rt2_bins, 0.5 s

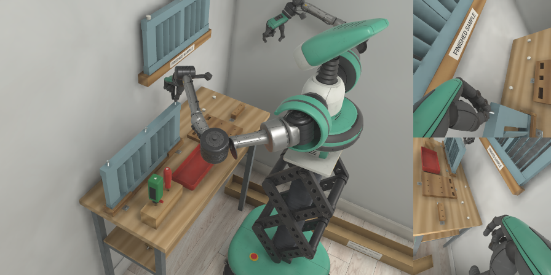R 401 -479 317, 0 0 -100, 70 71 0, 41, tips 16 9 116, 15 85 118, 6 43 74, -9 40 66, -21 39 59. L 564 153 281, 11 9 -99, -71 71 -1, 0, tips 15 -41 124, 23 -50 125, 6 -54 125, -10 -41 62, -22 -40 56. Base. Camera -174 1272 1291, 34 -65 -68, -86 -50 6

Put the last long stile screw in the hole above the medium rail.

0 128 128 128 128 128 128 148 128 128 128 128 128 128 128 128 128 128 128 128 128 128 128 128 128 125 128 128 128 255 128 128 128 128 128 128 128 128 128 128 128 128 128 128 128 128 128 128
